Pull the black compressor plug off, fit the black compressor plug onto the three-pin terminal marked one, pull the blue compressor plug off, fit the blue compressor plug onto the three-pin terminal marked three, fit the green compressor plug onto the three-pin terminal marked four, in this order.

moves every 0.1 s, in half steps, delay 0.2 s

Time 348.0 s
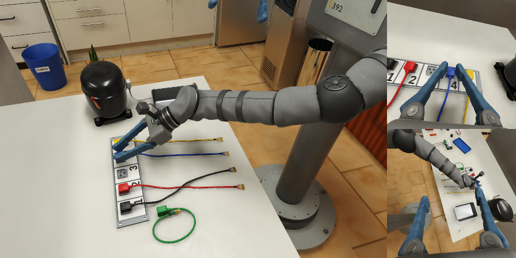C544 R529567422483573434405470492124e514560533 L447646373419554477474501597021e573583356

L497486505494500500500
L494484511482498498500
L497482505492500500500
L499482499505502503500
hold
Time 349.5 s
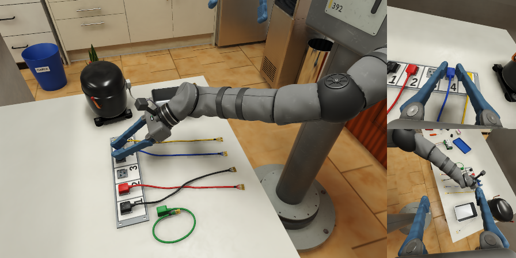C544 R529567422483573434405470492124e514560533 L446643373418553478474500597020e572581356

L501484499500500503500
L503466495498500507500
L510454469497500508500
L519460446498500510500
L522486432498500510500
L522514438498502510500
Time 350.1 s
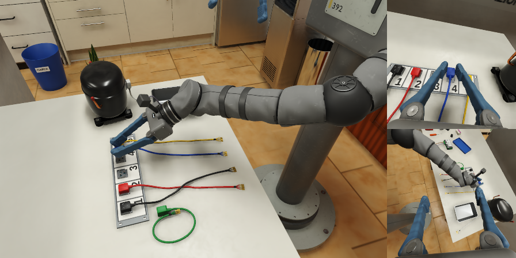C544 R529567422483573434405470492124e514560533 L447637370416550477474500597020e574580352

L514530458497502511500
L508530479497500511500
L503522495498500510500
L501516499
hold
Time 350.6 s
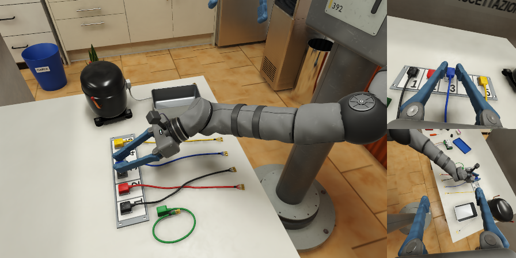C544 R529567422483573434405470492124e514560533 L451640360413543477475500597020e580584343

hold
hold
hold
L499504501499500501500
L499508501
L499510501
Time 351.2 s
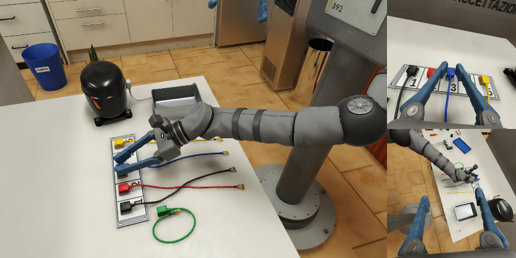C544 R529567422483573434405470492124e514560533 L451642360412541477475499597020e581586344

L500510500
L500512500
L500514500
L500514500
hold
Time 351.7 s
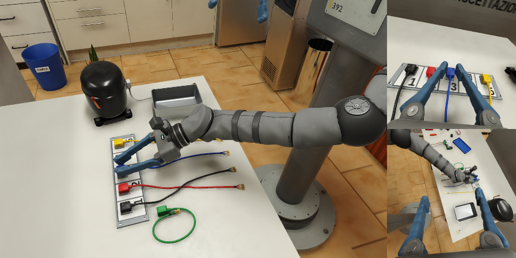C544 R529567422483573434405470492124e514560533 L451644360412541477474500597020e580587345

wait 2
L500506500501500499510
L500500500
hold
L499498501500500497500
L497490500505500485500
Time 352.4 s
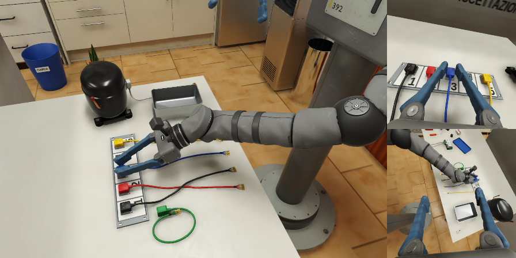C544 R529567422483573434405470492124e514560533 L451644360412541477474500597020e580588346

L496482498507498472500
L496482498507498475500
hold
hold
L500500500500500497469
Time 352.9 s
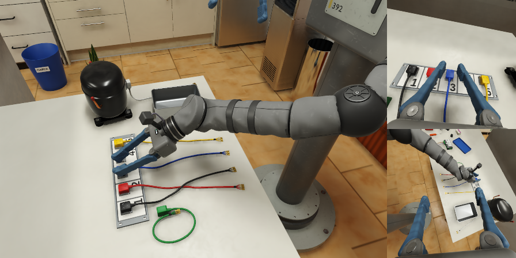C544 R529567422483573434405470492124e514560533 L450642360418552478474500596031e577581345

hold
L500500500
hold
hold
hold
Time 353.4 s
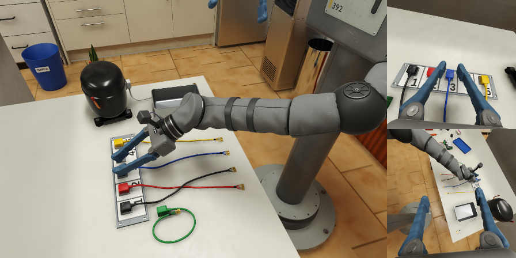C544 R529567422483573434405470492124e514560533 L450642360419554478474500596022e577579346

hold
L500508500
L500516500
L501524501
L501528501
L500532503493500498500
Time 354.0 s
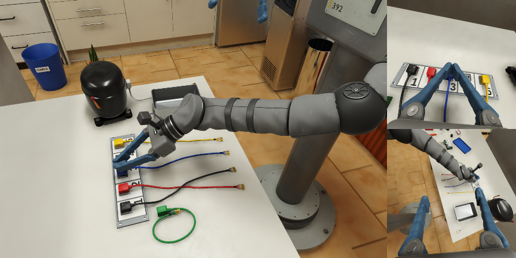C544 R529567422483573434405470492124e514560533 L450643360419554478474500596000e577580346

L501534504490500495500
L503534500503500497500
L503536495518502502500
L501536499508502500500e503508503
L500536503490500495500
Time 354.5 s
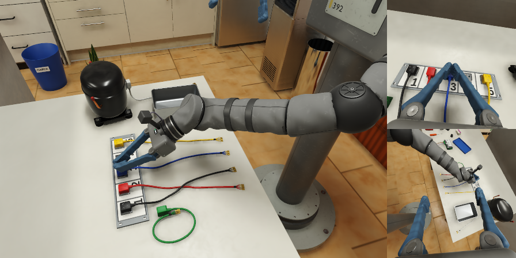C544 R530567422483573434405470492124e514560533 L450643360419552475473504596000e576581348

L499534501496500496500
L499532496514500501500
L499532499507500499500
L498530504489500494500
L501530501496500496500
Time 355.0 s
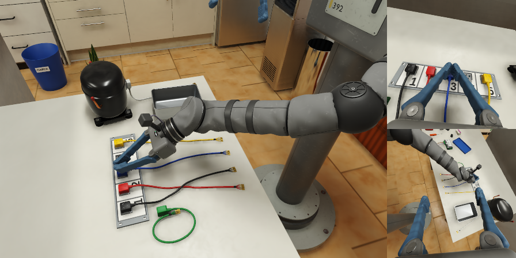C544 R530567422483573434405470492124e514560533 L450644360418553478474499597000e577581347

L503530497514500501500
L503530500507500499500
L502528506488500495500
L501528504488500495500
L501528501501500499500
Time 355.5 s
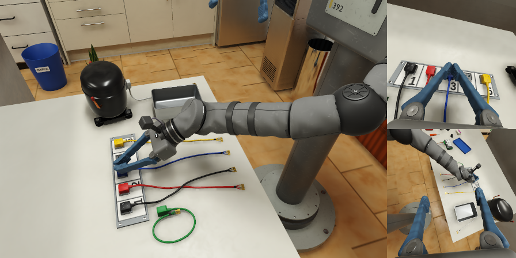C544 R530567422483573434405470492124e514560533 L450644360418553479474498597000e577581346

L500528500510500499500
hold
hold
hold
L501512501
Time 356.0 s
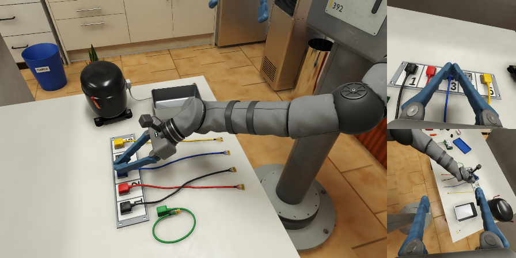C544 R530567422483573434405470492124e514560533 L450644360418552478474500597000e577581347

L501498501500500497525
L501494501
hold
hold
hold
hold
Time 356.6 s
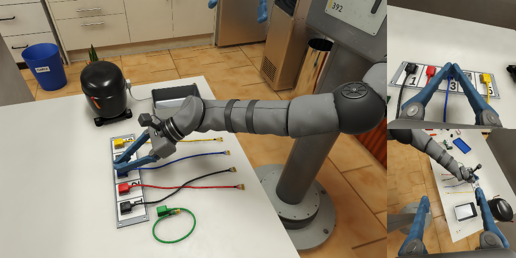C544 R529567422483573434405470492124e514560533 L450644360419554478474501597005e576580346

L500500500
L500510500
L500520500500500500496
L501522501
L500514500
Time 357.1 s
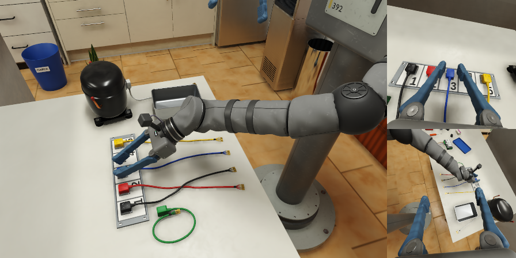C544 R529567422483573434405470492124e514560533 L450644360419553478474501597031e577580346

hold
L500502500
hold
L500500500501500501473
hold
hold
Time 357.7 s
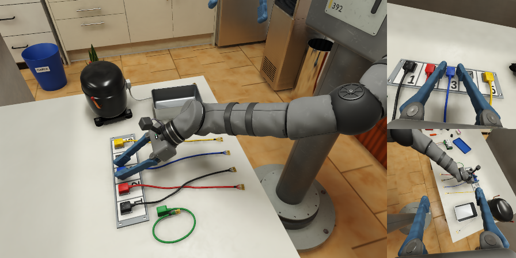C544 R529567422483573434405470492124e514560533 L450647360419553478474501597027e576582348

hold
L500498500
L500494500
L500492500
hold
hold
L500492500500500500512
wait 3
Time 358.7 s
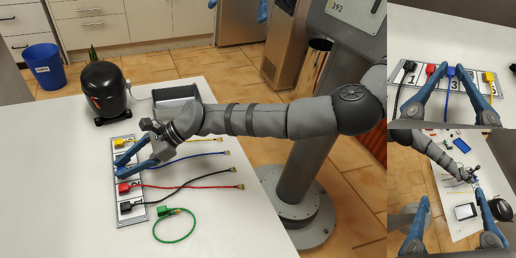C544 R529567422483573434405470492124e514560533 L450647360418553478474500597021e577582347

L503502500
L503486500
L506468498500500500509
L516450485
L534444469501500499500
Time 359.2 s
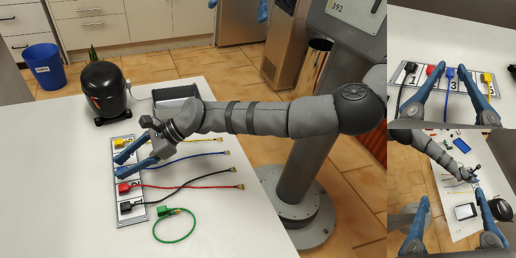C544 R529567422483573434405470492124e514560533 L450644360418553478474500597038e577581346

L555456448
L572478436502500496500
L581494428
L585500424e576482419
L588504424
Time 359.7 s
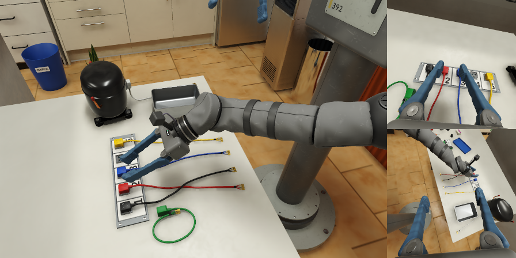C544 R529567422483573434405470492124e514560533 L460635350419554478474500596042e584575333

L585504427500502497500
L575510434
L563518444
L542526463500500497500
L522528480
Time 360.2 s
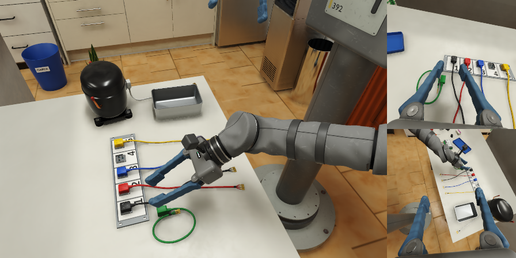C544 R529567422483573434405470492124e514560533 L478636334419555478474500597042e601572316

L507522493501500499500
L501514499501500499500
L500506500
hold
hold
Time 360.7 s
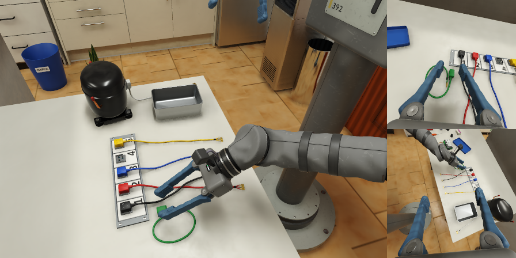C544 R529567422483573434405470492124e514560533 L482641330420556479474500597042e606574314

hold
L496506490500500500482
L494510481
L494518481
L496520490501502499500
L499520496
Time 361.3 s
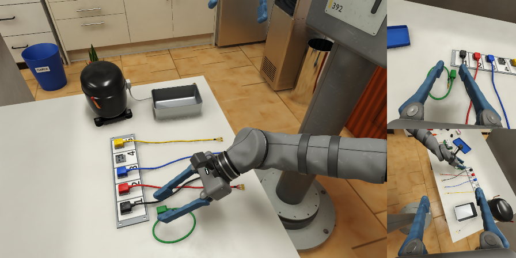C544 R529567422483573434405470492124e514560533 L481642329420557479474500597040e606574314

L499514499
L497508505501500501500
L496504514504500502500
L495506518507500502500
L495508518510500502500
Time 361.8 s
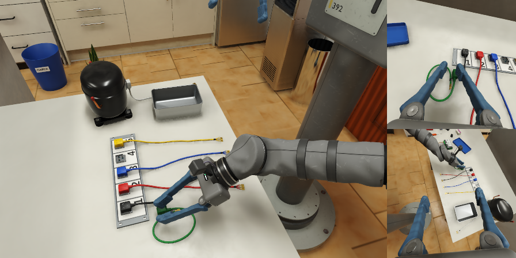C544 R529567422483573434405470492124e514560533 L481645328420557480475499597024e605575315

L495510515517500504500
L497514511525500507500
L498516510529500509500
L500516508529500509500
L498514507521500505500
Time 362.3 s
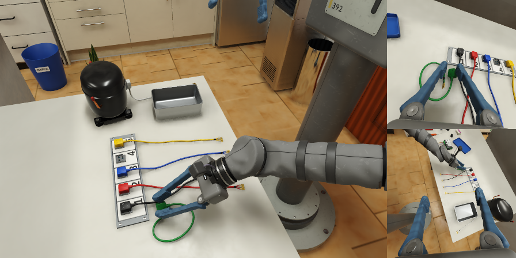C544 R529567422483573434405470492124e514560533 L480646332418556488476486596024e606577315

L498512504
L501508501
L501506499
hold
L500502500500500500495
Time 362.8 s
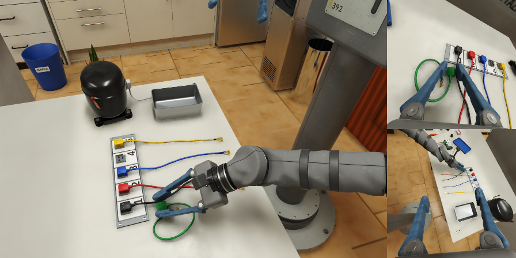C544 R529567422483573434405470492124e514560533 L479648333416555494477474594024e608580315

hold
hold
hold
L500500500499500499490
L501496499492500497500
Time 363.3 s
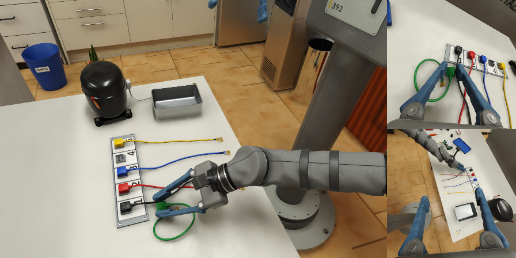C544 R529567422483573434405470492124e514560533 L479648333416554494477474594023e608580315

L500490497482498495500
L500476497475498493500
L500462500472500493500
L501462499474500491500
L500470497474500491500
